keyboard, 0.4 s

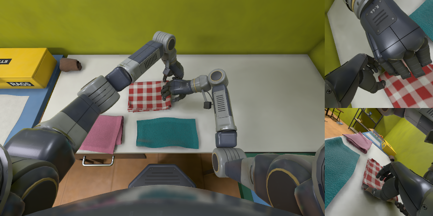R 34 606 368, -37 93 7, -93 -37 5, 32, tips 15 23 124, 21 70 125, 4 70 125, -13 71 121, -28 73 109. L 36 604 472, -36 93 7, -93 -36 -2, 32, tips 15 -23 124, 21 -71 125, 4 -71 125, -12 -70 121, -28 -73 109. Base. Head 0 62. Camera 1440, 0 88 47, 100 0 0

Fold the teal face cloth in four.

R> d6 r29 s3 l6 L> d6 r29 s3 l6
